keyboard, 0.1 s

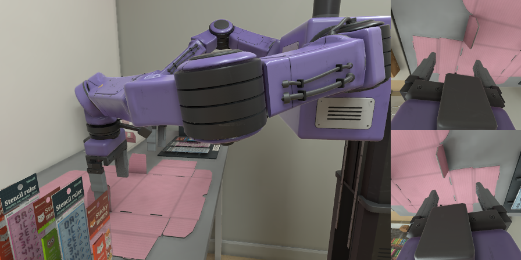R -134 262 876, -3 99 -15, 19 15 97, 93. L -194 262 571, 1 99 14, 18 -14 97, 93. Base. Camera 358, 0 23 97, 100 1 0

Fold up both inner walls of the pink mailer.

R> d11 f15 w11 i1 L> d6 f15 s15 k1
